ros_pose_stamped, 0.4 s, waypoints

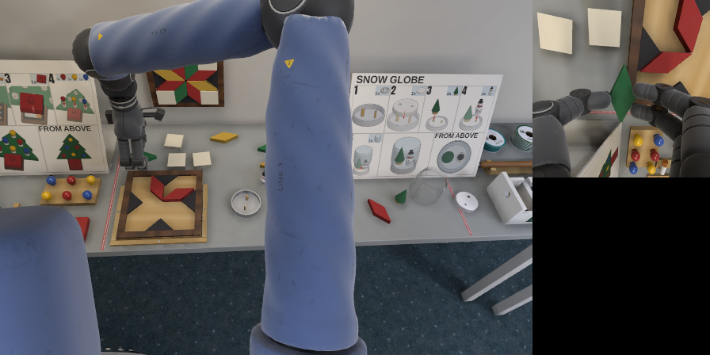R 634 265 70, -4 -2 -100, -95 -30 4, 26, tips 0 -25 158, 15 23 160, -15 24 160. Base. Camera 78 -155 859, 59 8 -80, 23 -97 7
pose: {position: {x: 0.6343, y: 0.2654, z: 0.0696}, orientation: {x: 0.807, y: -0.591, z: -0.011, w: 0.019}}
gripper: {position: 0.0258}
thumb: {thumb_x: 0.0000, thumb_y: -0.0248, thumb_z: 0.1584}
index: {index_x: 0.0152, index_y: 0.0234, index_z: 0.1603}
middle: {middle_x: -0.0152, middle_y: 0.0235, middle_z: 0.1602}
base: {forward: 0.0000, left: 0.0000, turn_left: 0.000}

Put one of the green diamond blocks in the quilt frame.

pose: {position: {x: 0.5689, y: 0.2227, z: 0.0749}, orientation: {x: 0.940, y: -0.340, z: -0.008, w: 0.026}}
gripper: {position: 0.0110}
thumb: {thumb_x: 0.0000, thumb_y: -0.0193, thumb_z: 0.1560}
index: {index_x: 0.0152, index_y: 0.0192, index_z: 0.1587}
middle: {middle_x: -0.0152, middle_y: 0.0193, middle_z: 0.1587}
